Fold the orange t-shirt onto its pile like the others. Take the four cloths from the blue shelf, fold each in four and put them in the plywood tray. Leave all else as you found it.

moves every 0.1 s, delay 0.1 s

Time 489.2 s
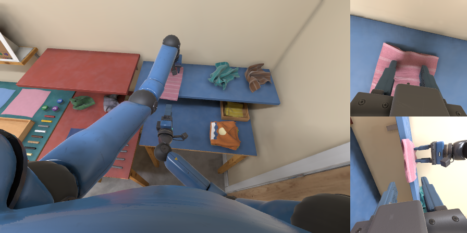C559 R491657354509510599501401510051e546653243 L496655420503594533600500492049e470606325

L500503497
hold
hold
hold
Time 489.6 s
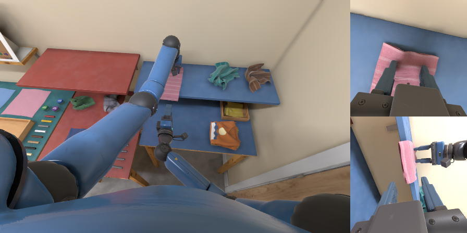C559 R491657354509510599501401510051e546653243 L496655419503594533600500492049e470608324

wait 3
R497501510
R493502520500501500500
R493502522
R494503521
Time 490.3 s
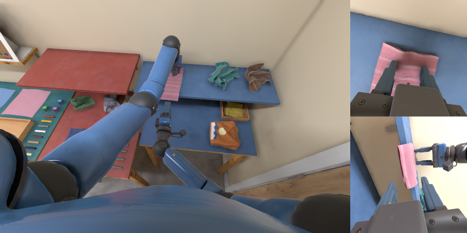C559 R489658359510510599501401510051e543652246 L496655419503594533600500492049e470608324

R496502520499501500500
R498501519
R499500519
R500500519
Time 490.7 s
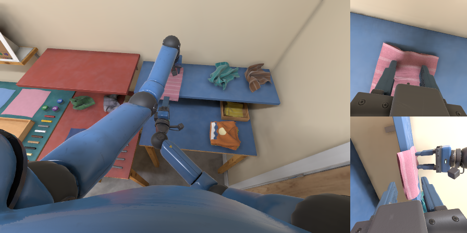C559 R487658368511511599501401511051e538651252 L496655419503594533600500492049e470608324

R501500518
R501500517
R501500514
R500500509
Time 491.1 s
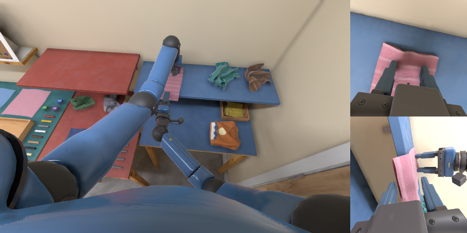C559 R488658376511511599501401511051e535649257 L496655419503594533600500492049e470608324

R500499503
R500498499
R500496496
R500495495
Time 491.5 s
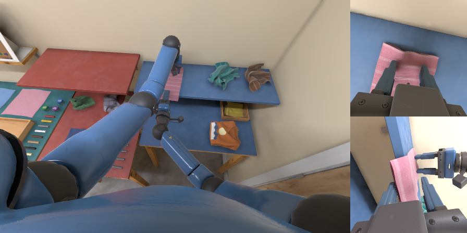C559 R488657376511511599501401511051e534649258 L496655419503594533600500492049e470608324

R499495495
R499495497500500500490
R499497499
R500498500
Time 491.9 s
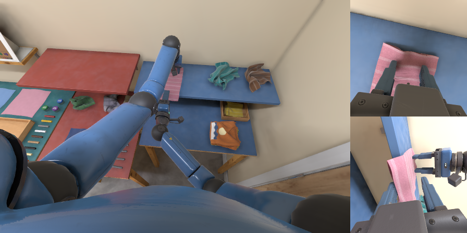C559 R487655375511511599501401511051e535649257 L496655419503594533600500492049e470608324

R500499500
hold
R500500500500500500491
R500499500
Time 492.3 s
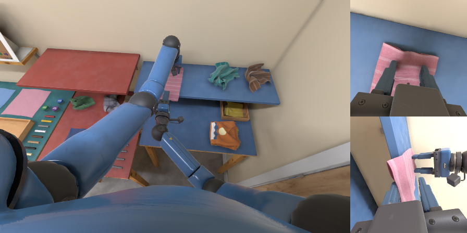C559 R488655375511511599501401511032e535649257 L496655419503594533600500492049e470608324

hold
hold
R500500501500500500491
hold
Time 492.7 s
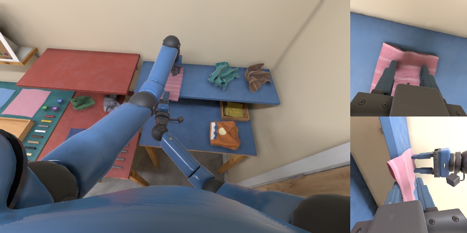C559 R488655375511511599501401511023e535649257 L496655419503594533600500492049e470608324

R500500500
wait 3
R500500498
R499499497500500500497
R499499496
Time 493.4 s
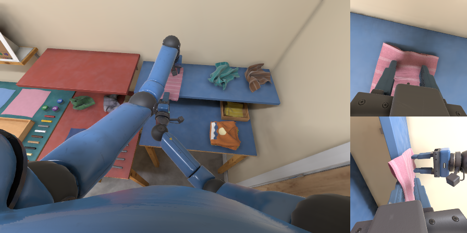C559 R487655374511511599501401511023e535649257 L496655419503594533600500492049e470608324

R500500496
R500500498
R500500499501500500500
R500500500501500500493
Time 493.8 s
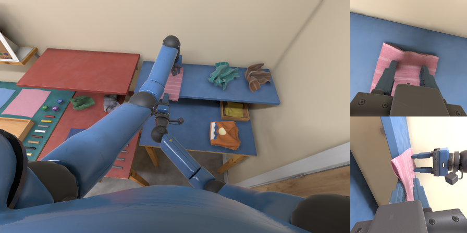C559 R487655373511511599501401510020e535650256 L496655419503594533600500492049e470608324

R500500500
hold
R500500500500500500495
hold
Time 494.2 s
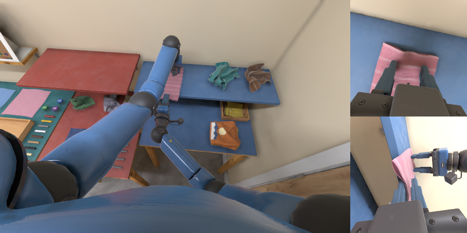C559 R487655372511510599501400510013e536650256 L496655419503594533600500492049e470608324

R500501501
hold
R500500500500500500493
R500500500
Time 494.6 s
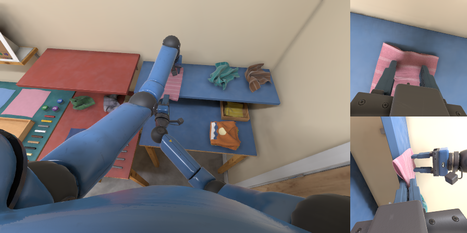C559 R487655372511510599501400510007e535650256 L496655419503594533600500492049e470608324

hold
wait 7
L498498500
L495494500500501500500
L493490501501501500500
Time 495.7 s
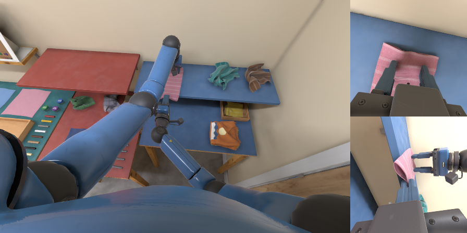C559 R487655372511510599501401510002e535650256 L495654419503594533600500492049e469608324

R500500500499500499500 L490488500501501500500
R500499499 L485484499503502500500
L478482498505504499500
R501499497498500500500 L470480496505505499500
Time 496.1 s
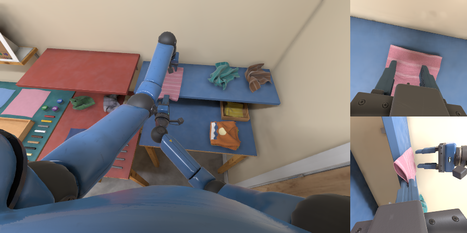C559 R487655372511511599500401511002e535650255 L491649419504594535599500490049e467610323

R502499495495500501500 L463479495505505499500
R504498491494500501500 L461479494505505499500
R507497487495500500500 L462480492504505500500
R509497485495500500500 L468483490504505500500
